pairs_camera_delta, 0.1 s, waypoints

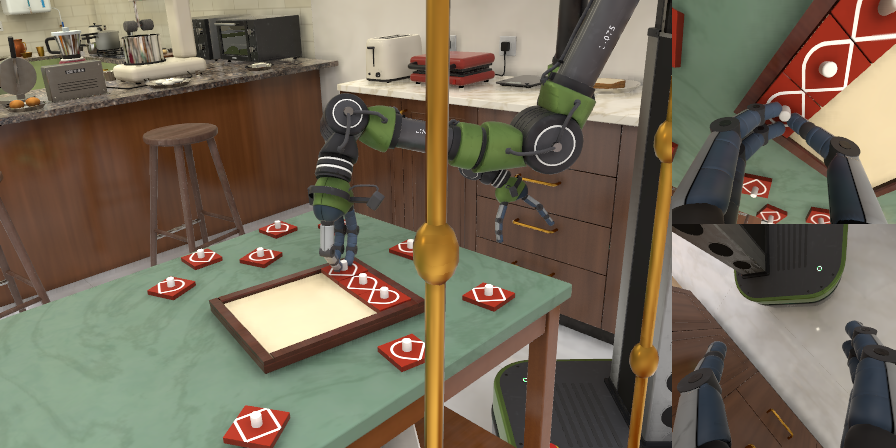R 535 15 1732, 32 95 -1, -94 32 12, 126, tips 0 -75 146, 12 74 147, -12 74 147. L 7 61 1045, 10 90 43, -40 43 -81, 3, tips 0 12 146, 12 -11 147, -12 -5 145. Base. Camera 1293, -7 -93 -36

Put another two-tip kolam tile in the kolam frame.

R: position x=+0 y=+0 z=+0 | L: position x=+0 y=+2 z=+1 grip=-2 thumb thumb_x=+0 thumb_y=-5 thumb_z=-2 index index_x=+0 index_y=+7 index_z=-3 middle middle_x=+0 middle_y=+0 middle_z=+0 | base forward=+0 left=+0 turn_left=+0.0
